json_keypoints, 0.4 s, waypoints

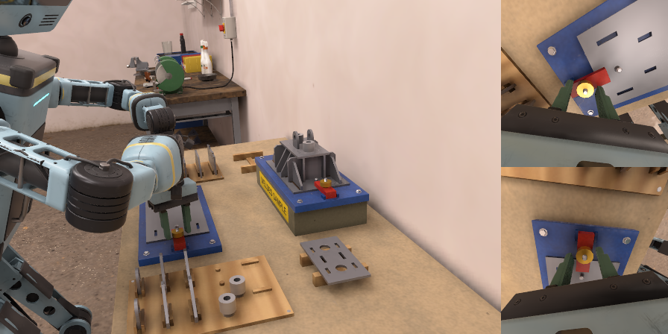R 426 -161 47, 0 0 -100, -95 -32 0, 42. L 429 168 47, 1 0 -100, -65 -76 0, 42. Base. Camera 411 -1134 536, 20 92 -33, 97 -24 -7
{"right": {"points": [426.3, -160.3, 166.5, 455.7, -150.8, 46.5, 396.6, -170.5, 46.6]}, "left": {"points": [428.0, 168.6, 167.3, 408.4, 144.6, 47.3, 448.8, 191.9, 47.4]}, "base": [0.0, 0.0, 0.000]}

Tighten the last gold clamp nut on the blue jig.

{"right": {"points": [426.4, -159.4, 167.3, 435.7, -130.9, 47.0, 416.4, -190.1, 47.6]}, "left": {"points": [428.5, 168.7, 167.2, 435.7, 137.8, 47.4, 421.6, 198.4, 47.1]}, "base": [0.1, 0.1, 0.000]}
